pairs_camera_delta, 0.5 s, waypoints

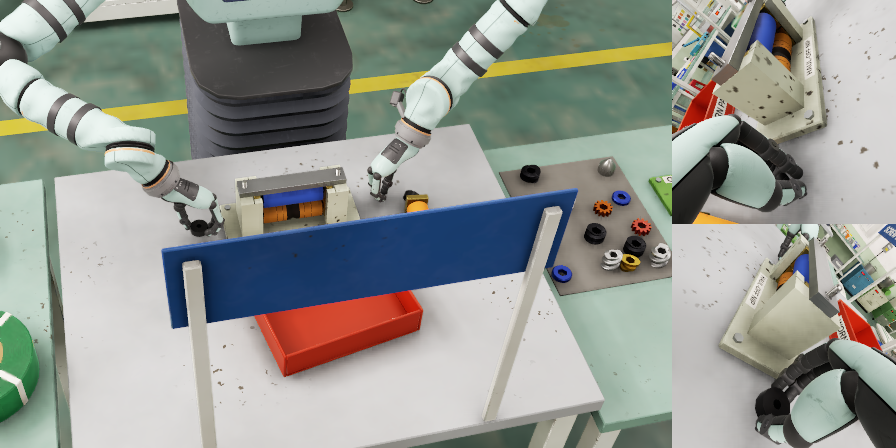R -234 3 1651, -5 67 74, 99 11 -3, 23, tips 13 21 104, 18 57 105, 3 56 105. L 82 -58 1744, -4 67 74, 70 -51 51, 1, tips 13 -31 105, 18 -45 106, 4 -44 106. Base. Camera 1263, 5 -67 -74

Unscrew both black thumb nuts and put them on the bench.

R: position x=-1 y=+10 z=+11 rotation rx=+0.0 ry=+0.4 rz=+0.4 grip=+2 thumb thumb_x=+0 thumb_y=-1 thumb_z=+0 index index_x=+0 index_y=+1 index_z=+0 middle middle_x=+0 middle_y=+1 middle_z=+0 | L: position x=+0 y=+2 z=+1 rotation rx=+0.0 ry=-0.1 rz=-0.1 grip=+45 thumb thumb_x=+0 thumb_y=+21 thumb_z=+0 index index_x=+0 index_y=-23 index_z=-1 middle middle_x=+0 middle_y=-25 middle_z=+0 | base forward=+0 left=+0 turn_left=+0.0
